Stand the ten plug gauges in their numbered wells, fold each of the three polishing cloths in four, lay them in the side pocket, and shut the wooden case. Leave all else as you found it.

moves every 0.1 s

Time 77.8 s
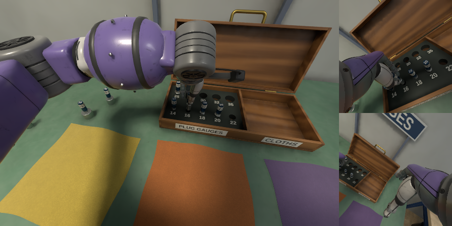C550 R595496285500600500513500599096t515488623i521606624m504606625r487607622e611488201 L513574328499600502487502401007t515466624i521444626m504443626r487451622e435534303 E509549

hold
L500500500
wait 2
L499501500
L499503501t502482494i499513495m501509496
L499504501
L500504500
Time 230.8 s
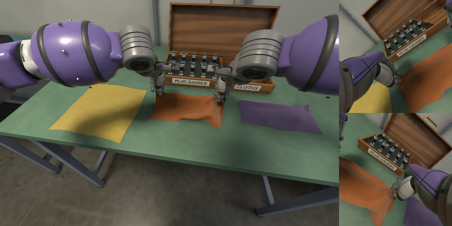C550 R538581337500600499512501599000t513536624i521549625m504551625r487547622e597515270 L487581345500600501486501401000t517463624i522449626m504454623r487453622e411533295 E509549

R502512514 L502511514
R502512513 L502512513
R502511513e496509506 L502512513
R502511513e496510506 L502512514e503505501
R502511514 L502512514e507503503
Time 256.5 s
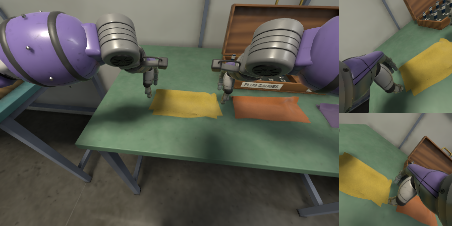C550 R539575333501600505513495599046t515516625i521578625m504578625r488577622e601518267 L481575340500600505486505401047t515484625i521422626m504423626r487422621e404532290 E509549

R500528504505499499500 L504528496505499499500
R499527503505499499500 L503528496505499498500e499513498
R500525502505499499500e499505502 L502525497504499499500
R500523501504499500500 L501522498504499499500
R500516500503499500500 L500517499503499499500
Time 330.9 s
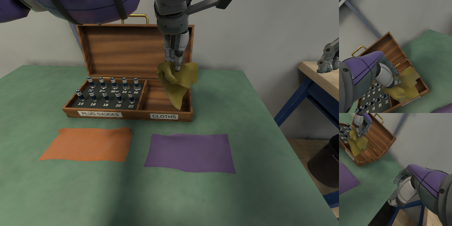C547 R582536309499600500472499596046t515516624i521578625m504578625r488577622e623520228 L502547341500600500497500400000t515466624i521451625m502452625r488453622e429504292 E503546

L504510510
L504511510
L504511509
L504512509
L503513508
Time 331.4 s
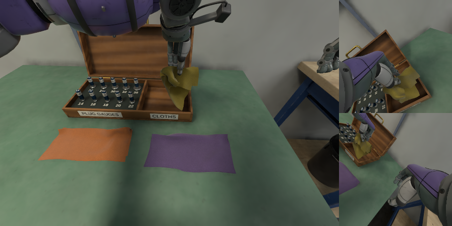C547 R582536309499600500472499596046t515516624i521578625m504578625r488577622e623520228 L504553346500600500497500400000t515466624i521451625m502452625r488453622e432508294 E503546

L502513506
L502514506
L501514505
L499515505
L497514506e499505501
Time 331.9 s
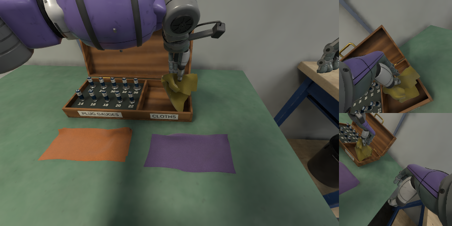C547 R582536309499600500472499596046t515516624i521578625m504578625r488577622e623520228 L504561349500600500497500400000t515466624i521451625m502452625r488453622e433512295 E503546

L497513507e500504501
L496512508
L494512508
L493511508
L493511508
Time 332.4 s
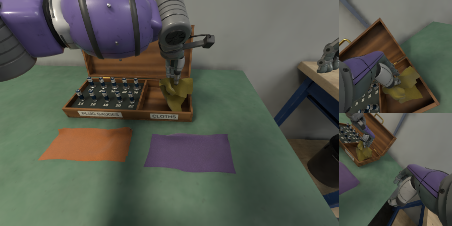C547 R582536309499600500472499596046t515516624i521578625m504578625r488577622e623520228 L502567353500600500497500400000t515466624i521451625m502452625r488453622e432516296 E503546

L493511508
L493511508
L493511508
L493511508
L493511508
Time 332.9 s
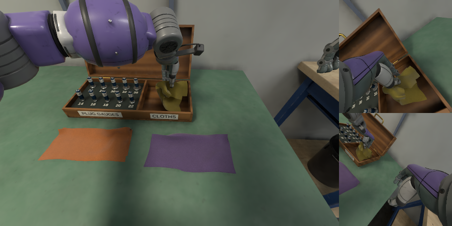C547 R582536309499600500472499596046t515516624i521578625m504578625r488577622e623520228 L498573357500600500497500400000t515466624i521451625m502452625r488453622e430519296 E503546

L494512507500501500500
L494512507
L494512507
L494511506
L495510504e499501500
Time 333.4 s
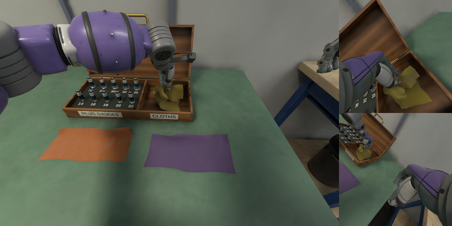C547 R582536309499600500472499596046t515516624i521578625m504578625r488577622e623520228 L494579361500600500496500400000t515466624i521451625m502452625r488453622e429523296 E503546

L497508503
L498505503
L499503502
hold
hold
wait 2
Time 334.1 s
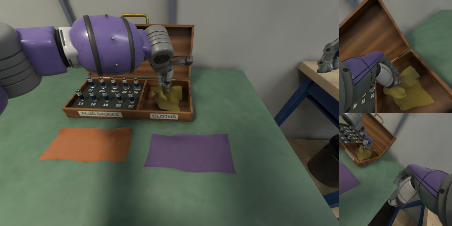C547 R582536309499600500472499596046t515516624i521578625m504578625r488577622e623520228 L494581362500600500496500400000t515466624i521451625m502452625r488453622e429524296 E503546

L500499498499500500500
L500498497497500500500
L500496495496500500500
L500495493496500500500
L499495490495500501500
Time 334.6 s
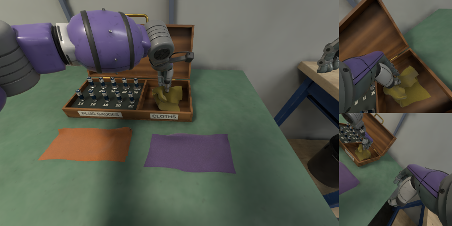C547 R582536309499600500472499596046t515516624i521578625m504578625r488577622e623520228 L494580359500600495496495400000t515466624i521451625m502452625r488453622e429523296 E503546

L499496489494500501500
L499497489493500500500
L499499489493500500500
L499500489494500500500
L500501489494500501500
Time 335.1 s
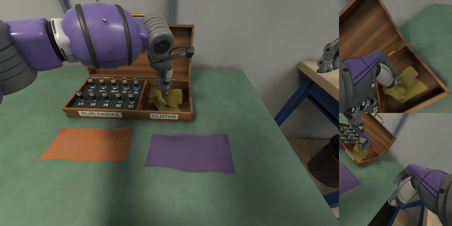C547 R582536309499600500472499596046t515516624i521578625m504578625r488577622e623520228 L493579352500599483496483402000t515466624i521451625m502452625r488453622e428522296 E503546

L500501491495500501500
L500501494496500500500
L499501497
hold
L500500499499500500500
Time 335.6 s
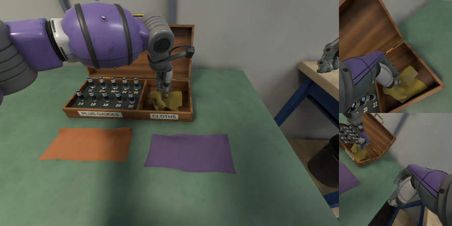C547 R582536309499600500472499596046t515516624i521578625m504578625r488577622e623520228 L493579350499598478496478402000t515466624i521451625m502452625r488453622e428522296 E503546

hold
hold
hold
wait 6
L500501501
L500503501
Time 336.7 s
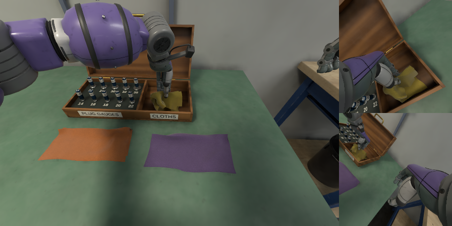C547 R582536309499600500472499596046t515516624i521578625m504578625r488577622e623520228 L493579350499597478496478403000t515466624i521451625m502452625r488453622e428522296 E503546

L500505502
L500507503499500500500
L500508504
L500509504
L500509504501500500500
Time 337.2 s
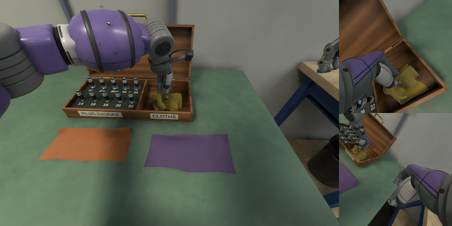C547 R582536309499600500472499596046t515516624i521578625m504578625r488577622e623520228 L493583351499597477496477403000t515466624i521451625m502452625r488453622e429524296 E503546

L501508504504500500500
L500508504507500500500
L500508505508500500500e496501499
L500508505508499499500e496501499
L500507505508500499500e496502499
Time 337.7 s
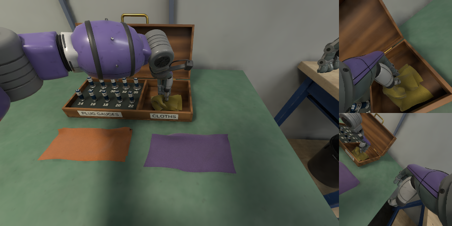C547 R582535309499600500472500596046t515516624i521578625m504578625r488577622e623520228 L493587354500599488497488401000t515466624i521451625m502452625r488453622e428526296 E503546

L500506503507500500500
L500504502505500500500
L500503501
L500501501501500500500
L500501501
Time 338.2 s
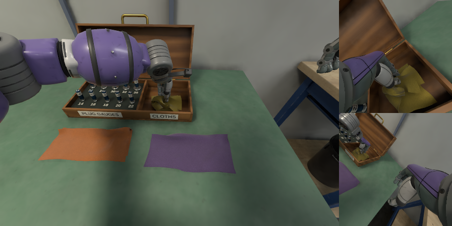C547 R582536309499600500472499596046t515516624i521578625m504578625r488577622e623520228 L493589356500600495496495400000t515466624i521451625m502452625r488453622e427527296 E503546

hold
hold
hold
L500502499501500500500
L500504499502500499500
L500506498503500499500
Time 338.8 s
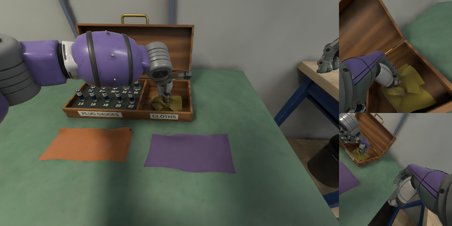C547 R582536309499600500472499596046t515516624i521578625m504578625r488577622e623520228 L493590356500600497496497400000t515466624i521451625m502452625r488453622e427527296 E503546

L499506498503500500500
L499504499
L499501500
hold
L499501500
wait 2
L500501500t503472489i498515493m502506497r499496501
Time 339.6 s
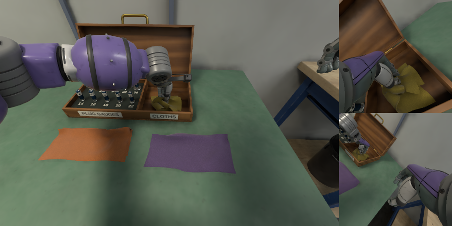C547 R582536309499600500472499596046t515516624i521578625m504578625r488577622e623520228 L493591355500600499496499400000t515466624i521451625m502452625r488453622e426528295 E503546

Lt501494497i500494500m501490501r498484502
Lt500519501i500470502m500468502r498464502
Lt500530500i500465500m500466500r499466500
Lt500531501i500471499m502474499r501480498
Lt500516499i500485498m502486498r502492498
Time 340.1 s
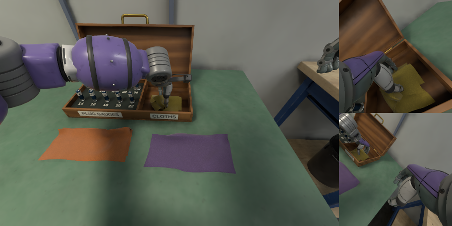C547 R582536309499600500472499596046t515516624i521578625m504578625r488577622e623520228 L493591355500600499496499400058t515490625i521417626m503418626r486417623e426528295 E503546

Lt500505500i500495499r502494498
Lr501495499
hold
hold
hold
L500501500
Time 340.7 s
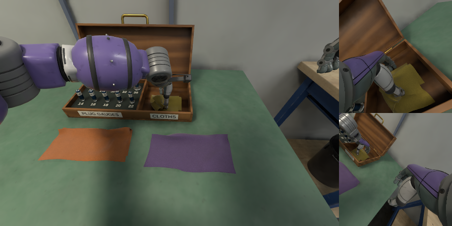C547 R582536309499600500472499596046t515516624i521578625m504578625r488577622e623520228 L493591355500600499496499400069t515495625i521412625m504412625r488411622e426528295 E503546

hold
L500501500
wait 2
L500500501501501500500
L500499502503503500500
L500498503504505499500
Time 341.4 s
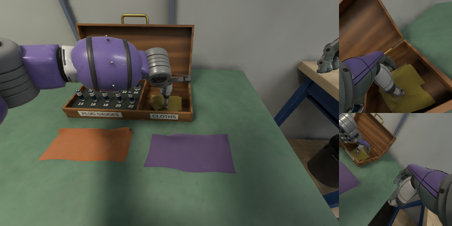C547 R582536309499600500472499596046t515516624i521578625m504578625r488577622e623520228 L493591355500600501495501400069t515495625i521412625m504412625r488411622e425529295 E503546

L500497503505507499500
L499496503506507499500
L498496502506507499500
L497498500503507500500
L495499498501508500500
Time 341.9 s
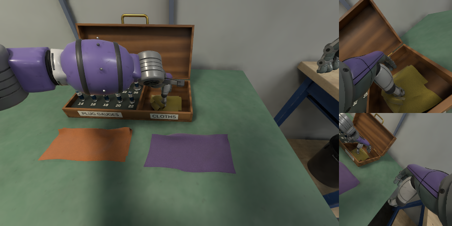C547 R582536309499600500472499596046t515516624i521578625m504578625r488577622e623520228 L492589357502599510482510402069t515495625i521412625m504412625r488411622e421529294 E503546

L495499497501508500500
L495499497501508499500
L495500496500508499500
L495500496500507500500
L495500496501507500500
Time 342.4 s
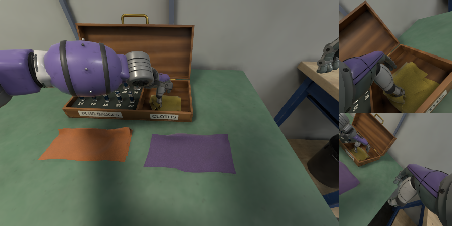C547 R582536309499600500472499596046t515516624i521578625m504578625r488577622e623520228 L490589355504599511468512406069t515495625i521412625m504412625r488411622e415529291 E503546

L496500496500507500500
L496501496500506500500e494496497
L496500496500505500500
L495499496500505500500
L495499496500505500500
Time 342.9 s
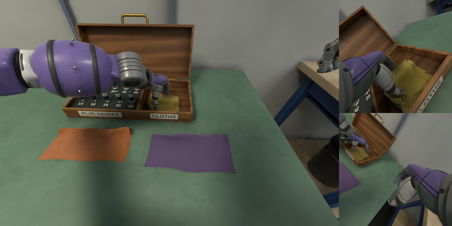C547 R582536309499600500472499596046t515516624i521578625m504578625r488577622e623520228 L488589353505599511458512410069t515495625i521412625m504412625r488411622e411528289 E503546

L496500496500505500500
L496500496500505500500
L496500496500505500500
L496499496500505500500
L496499496499505500500
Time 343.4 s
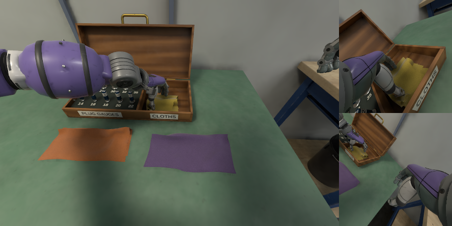C547 R582536309499600500472499596046t515516624i521578625m504578625r488577622e623520228 L486589351506599511449512415069t515495625i521412625m504412625r488411622e407527287 E503546

L496498496500504500500
L496498497500503499500
L496497497500503499500
L496497497500502500500
L497496498
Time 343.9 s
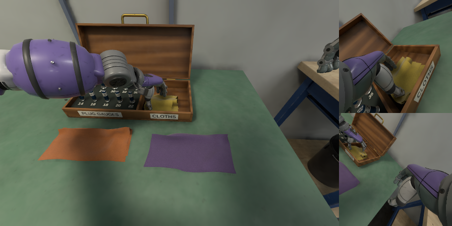C547 R582536309499600500472499596046t515516624i521578625m504578625r488577622e623520228 L484588349507599510445513418069t515495625i521412625m504412625r488411622e404526285 E503546

L498495499500501500500
L499494499
L499494499
L500494500
L500494501
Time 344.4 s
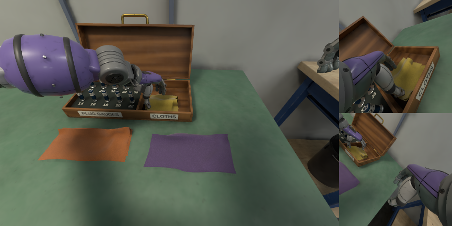C547 R582536309499600500472499596046t515516624i521578625m504578625r488577622e623520228 L483585348507599510444513418069t515495625i521412625m504412625r488411622e403525284 E503546

L500494501
L500494501
L501494501
L501495501
L501495501
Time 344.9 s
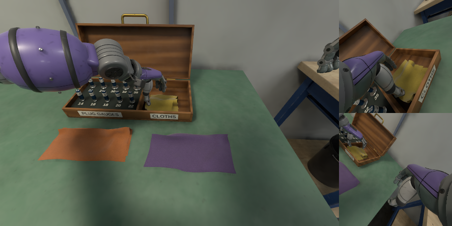C547 R582536309499600500472499596046t515516624i521578625m504578625r488577622e623520228 L483581349507599510444513418069t515495625i521412625m504412625r488411622e403524284 E503546

L500494501
L500494501e501493500
L500494501
L501494501
L501495501
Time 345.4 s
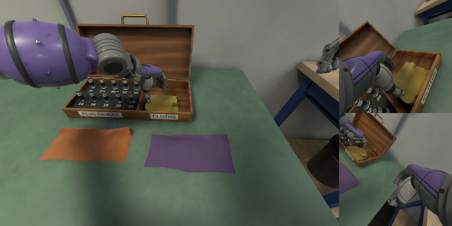C547 R582536309499600500472499596046t515516624i521578625m504578625r488577622e623520228 L483579349507599510444513418069t515495625i521412625m504412625r488411622e404521284 E503546

L501494501
L500494501
L500494501
L500494501
L501494501
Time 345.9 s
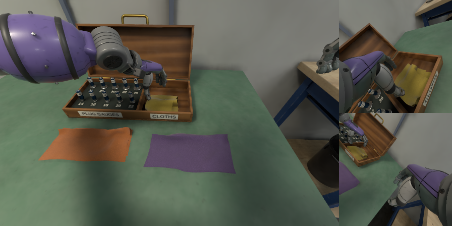C547 R582536309499600500472499596046t515516624i521578625m504578625r488577622e623520228 L484576350507599510444513418069t515495625i521412625m504412625r488411622e404520284 E503546

L501494501
L500495501
L500495501
L500494501
L501494501
